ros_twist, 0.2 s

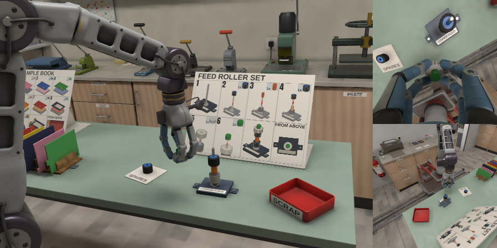R 696 -237 136, 0 -1 -100, -53 -85 1, 15, tips 20 -14 145, 18 17 146, -18 16 145, -18 -15 145. Camera -91 -617 552, 85 38 -35, 38 -92 -8

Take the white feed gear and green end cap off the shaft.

twist: {linear: {x: -0.018, y: 0.020, z: -0.186}, angular: {x: 0.00, y: 0.00, z: 0.00}}
gripper: {position: 0.000}
thumb: {thumb_x: 0.000, thumb_y: 0.000, thumb_z: 0.000}
index: {index_x: 0.000, index_y: 0.000, index_z: 0.000}
middle: {middle_x: 0.000, middle_y: 0.000, middle_z: 0.000}
ring: {ring_x: 0.000, ring_y: 0.000, ring_z: 0.005}
